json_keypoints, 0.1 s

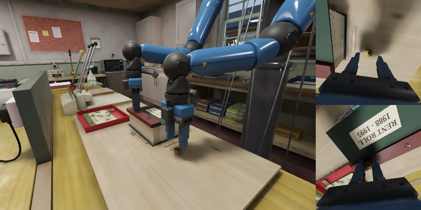R 583 -208 128, 1 0 -100, 32 95 1, 23. L 564 37 76, 0 0 -100, 0 100 0, 50. Base. Camera 830 349 321, -51 -80 -30, -84 55 -3
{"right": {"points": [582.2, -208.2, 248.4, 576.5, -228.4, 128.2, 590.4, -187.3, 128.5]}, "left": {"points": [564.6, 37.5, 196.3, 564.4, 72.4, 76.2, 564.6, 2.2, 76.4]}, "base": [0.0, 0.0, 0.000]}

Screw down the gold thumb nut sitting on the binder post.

{"right": {"points": [582.0, -209.7, 249.0, 577.3, -227.3, 128.9, 589.5, -191.4, 129.1]}, "left": {"points": [564.3, 37.1, 196.7, 564.2, 72.1, 76.6, 564.5, 1.9, 76.7]}}
